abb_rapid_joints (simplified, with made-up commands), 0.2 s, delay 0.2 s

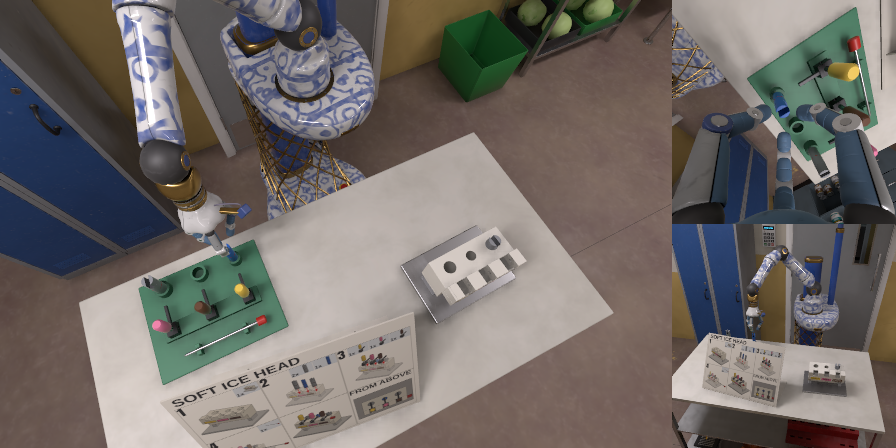R joints 92 39 48 102 -29 46 35, 362 -392 137, 18 -2 -98, 37 -92 9, 34, tips 0 -25 147, 21 12 147, -22 13 147. Torso joints 577. Base. Camera 747 -327 886, -34 20 -92, 54 84 -2
MoveAbsJ [91.5,38.7,48.0,101.9,-29.0,46.0,34.9], v10, fine, tool0;
g_MoveTo 34.1;
Set_thumb [0.0,-25.2,146.9];
Set_index [21.5,12.5,146.6];
Set_middle [-21.7,12.6,146.9];
Set_torso [576.6];
Set_base [0.0,0.0,0.0];

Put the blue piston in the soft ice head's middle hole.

MoveAbsJ [91.7,39.0,47.6,101.5,-29.2,45.9,34.5], v10, fine, tool0;
g_MoveTo 34.0;
Set_thumb [0.0,-25.3,146.9];
Set_index [22.0,12.1,146.7];
Set_middle [-22.0,12.9,147.0];
Set_base [0.0,-0.1,0.0];
